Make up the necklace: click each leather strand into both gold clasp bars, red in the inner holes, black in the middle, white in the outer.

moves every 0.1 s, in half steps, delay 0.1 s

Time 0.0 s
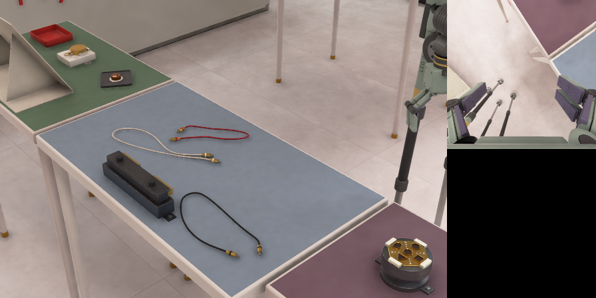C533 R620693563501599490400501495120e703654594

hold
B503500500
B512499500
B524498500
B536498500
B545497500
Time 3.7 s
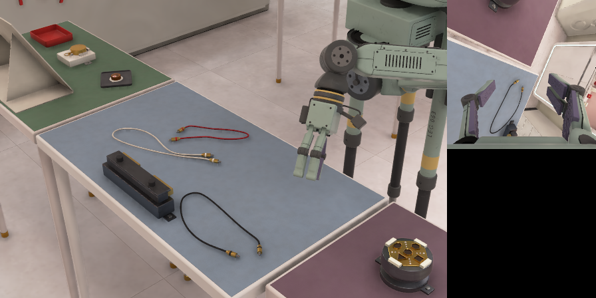C533 R539694518475582449476443421093e644657555

R454500488526426551488e464504472
R454500488528426551500e467504474
R454500488528424551486
R454500488530424551500
R454502490530426549487e463512474
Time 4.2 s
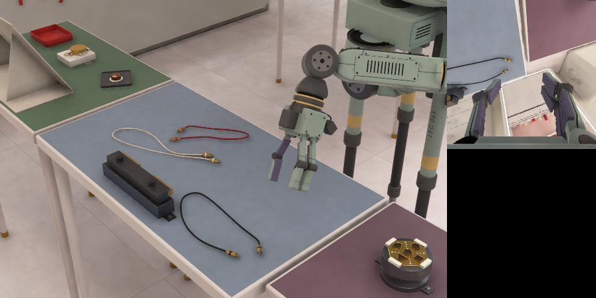C533 R527694515471582451557474422074e634657548

R454506490530426549500e463508478
R452512488530424549491e461512477
R452524488530424549500e461522475
R452538488532426546493e463530474
R452546488536424544500e458536473
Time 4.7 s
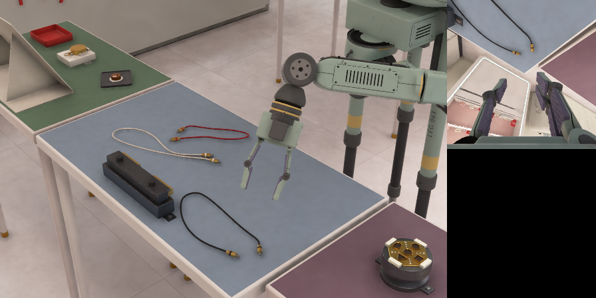C533 R512698512467582453594530487055e621663539

R454550488539424539500e454538473
R454552488546424527500e438532473
R456552485552428512500e416526474
R460552487556436493500e399518478
R469550490556448481500
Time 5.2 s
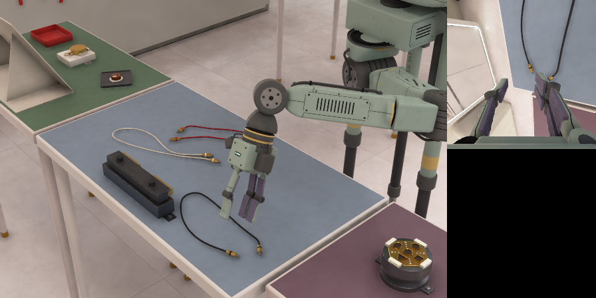C533 R500712508476592470567538564051e600671532

R479538493545464476500
R487530494535478475500
R494518497522490483500
R498510498509496491500
R500502498502500498500
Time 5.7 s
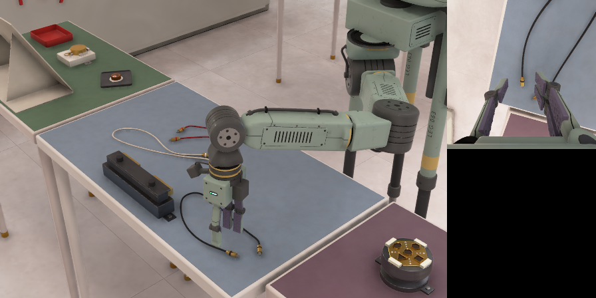C533 R496720506499600499552502585051e582674532

R500500498500500500500
hold
hold
R502508500500500500477
R502518500500500500475
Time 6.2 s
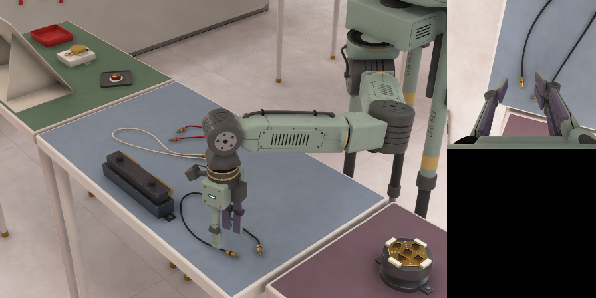C533 R496721506500600500552500585051e581674532

R502526500
R504528498500502500500e504508498
R504530498e508506499
R502528500e502508498
R500520500e500512498
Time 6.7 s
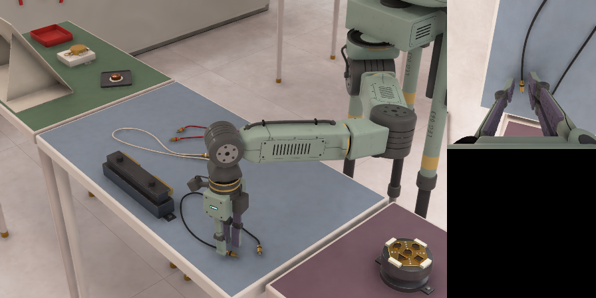C533 R496728506500600500553500585026e582676531

R498512500500500500474
R500508500
R500506500
hold
hold
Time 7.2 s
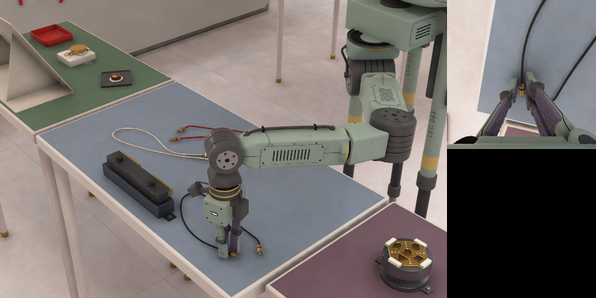C533 R496731506500600500553500585010e582679531

hold
hold
hold
R500496500
R500488500
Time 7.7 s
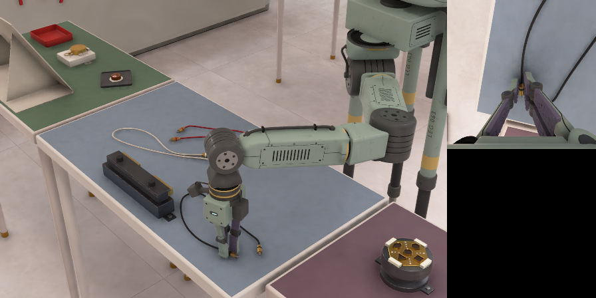C533 R496731506500600500553500585009e582678531

R500472502496500502500
R500458504493500505500
R497452510484506514500
R493452521473512524500e559472503
R485456542459524529500e573474505
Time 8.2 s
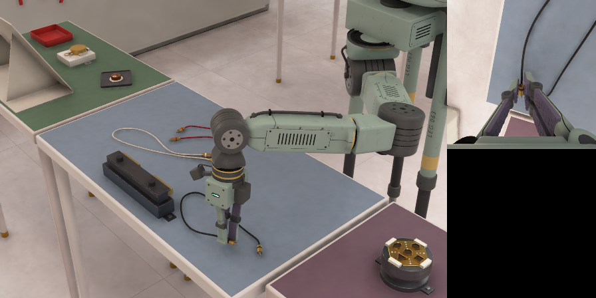C533 R496722507492599491555512583009e586675531

R474464564454536532500
R460480586455548528500
R452494601460556517500e516498502
R443500612465562506500e484492500
R442500614473564495500e458488499
